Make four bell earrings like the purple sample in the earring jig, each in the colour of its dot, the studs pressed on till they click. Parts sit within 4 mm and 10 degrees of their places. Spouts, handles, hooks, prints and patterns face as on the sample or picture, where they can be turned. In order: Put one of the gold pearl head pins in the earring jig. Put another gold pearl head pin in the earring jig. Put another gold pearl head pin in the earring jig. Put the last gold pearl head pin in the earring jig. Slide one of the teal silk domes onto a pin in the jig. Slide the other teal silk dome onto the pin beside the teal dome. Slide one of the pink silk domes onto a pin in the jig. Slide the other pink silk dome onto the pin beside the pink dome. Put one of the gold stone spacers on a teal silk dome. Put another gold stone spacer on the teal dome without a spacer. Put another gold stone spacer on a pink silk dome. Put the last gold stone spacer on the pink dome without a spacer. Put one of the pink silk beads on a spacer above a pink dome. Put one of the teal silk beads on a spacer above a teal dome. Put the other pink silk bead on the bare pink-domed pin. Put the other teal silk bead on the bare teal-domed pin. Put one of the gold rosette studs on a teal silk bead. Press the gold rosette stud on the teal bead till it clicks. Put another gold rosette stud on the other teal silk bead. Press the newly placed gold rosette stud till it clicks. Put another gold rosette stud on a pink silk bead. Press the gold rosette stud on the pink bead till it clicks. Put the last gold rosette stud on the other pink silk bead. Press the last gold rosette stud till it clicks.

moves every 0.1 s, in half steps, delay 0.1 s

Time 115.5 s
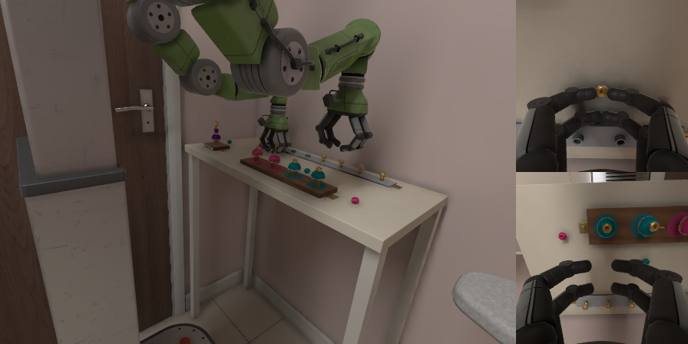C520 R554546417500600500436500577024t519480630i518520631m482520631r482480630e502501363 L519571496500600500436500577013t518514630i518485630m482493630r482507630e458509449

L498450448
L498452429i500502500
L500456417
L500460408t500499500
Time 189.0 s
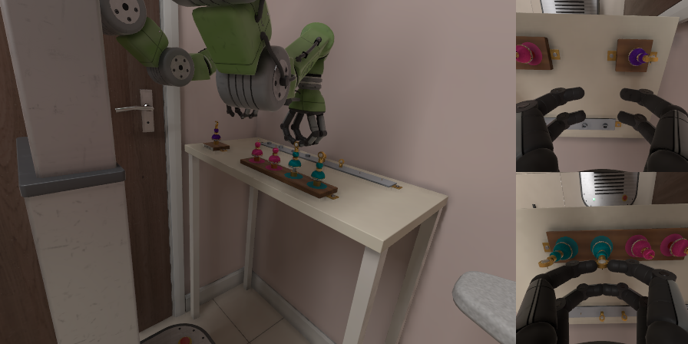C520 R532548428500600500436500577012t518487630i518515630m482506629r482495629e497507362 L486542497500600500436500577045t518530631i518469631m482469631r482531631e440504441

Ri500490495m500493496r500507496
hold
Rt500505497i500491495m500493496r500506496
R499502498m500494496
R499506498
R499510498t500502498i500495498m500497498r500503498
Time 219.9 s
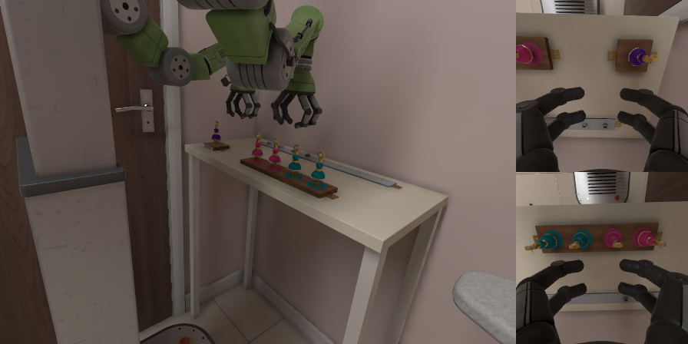C520 R528537437499600501436499577045t519469631i518531631m482530631r482470630e499500371 L486542497500600500436500577045t518530631i518469631m482469631r482531631e440504441

R576500428
R575500426
R575500426
R576502428
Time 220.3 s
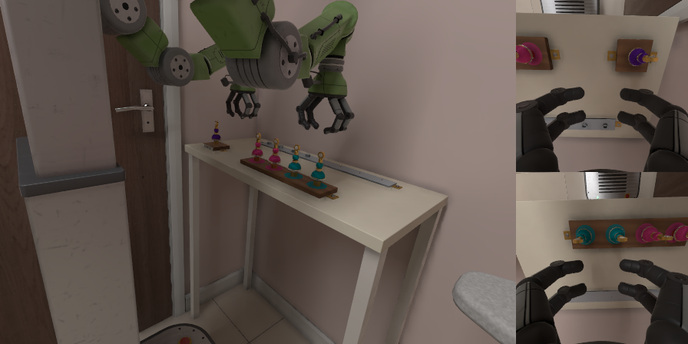C520 R544537422499600501436499577045t519469630i518531631m482530631r482470630e500499364 L486542497500600500436500577045t518530631i518469631m482469631r482531631e440504441

R576502428
R573500430
R566500434
R557500444
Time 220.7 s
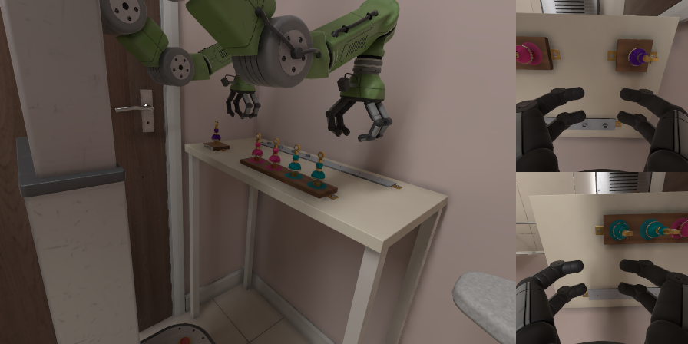C520 R560537407499600501436499577045t519469630i518531631m482530631r482470630e503498361 L487542497500600500436500577045t518530631i518469631m482469631r482531631e440504441

R541498460
R525498476
R509498488
Re498472497
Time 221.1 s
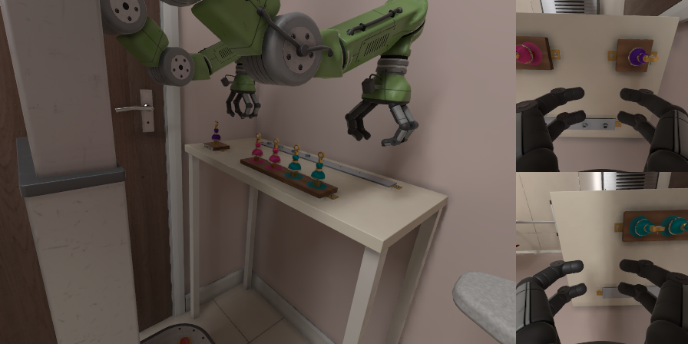C520 R568537400500600500436499576045t519469630i518531631m482530631r482470630e506497360 L487542497500600500436500577045t518530631i518469631m482469631r482531631e440504441

Re496474500
Re497474499
R499500498
R500500500500500500500
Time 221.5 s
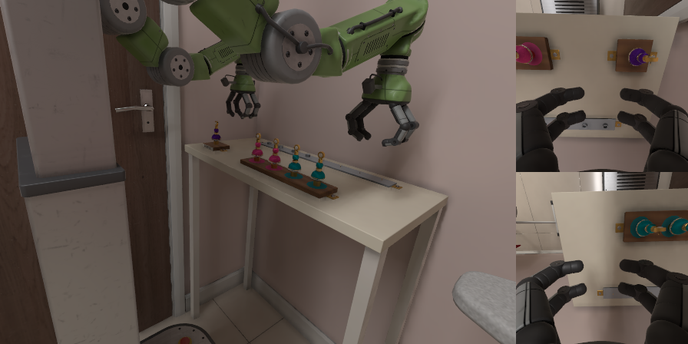C520 R568537399500600500436500577045t519469630i518531631m482530631r482470630e506496360 L486542497500600500436500577045t518530631i518469631m482469631r482531631e440504441

hold
hold
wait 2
R498498497
hold
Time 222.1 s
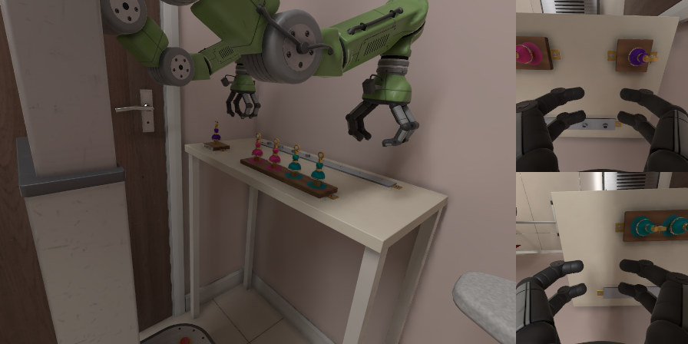C520 R568537400500600500436500577045t519469630i518531631m482530631r482470630e506496360 L487542497500600500436500577045t518530631i518469631m482469631r482531631e440504441

hold
hold
hold
hold
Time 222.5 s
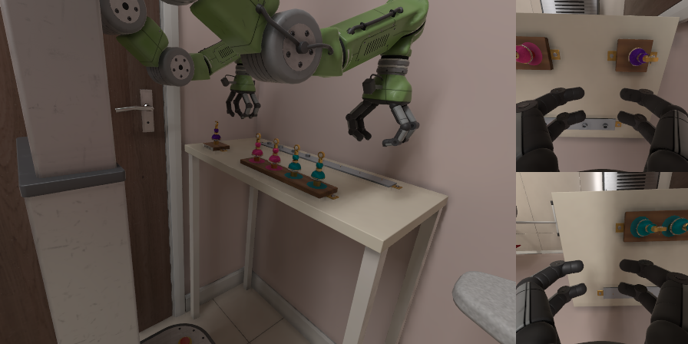C520 R568537399500600500436500577045t519469630i518531631m482530631r482470630e506496360 L487542497500600500436500577045t518530631i518469631m482469631r482531631e440504441

hold
hold
hold
hold
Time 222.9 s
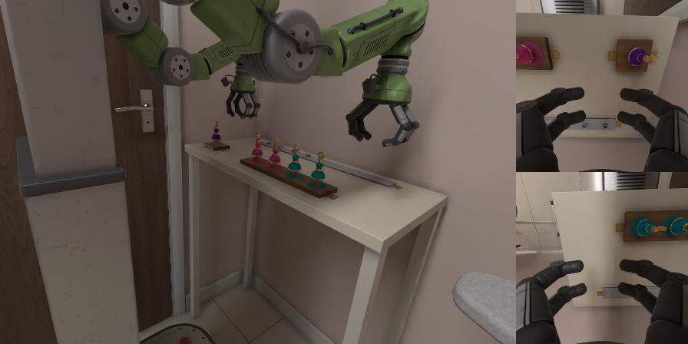C520 R568537399500600500436500577045t519469630i518531631m482530631r482470630e506496360 L487542497500600500436500577045t518530631i518469631m482469631r482531631e440504441

done
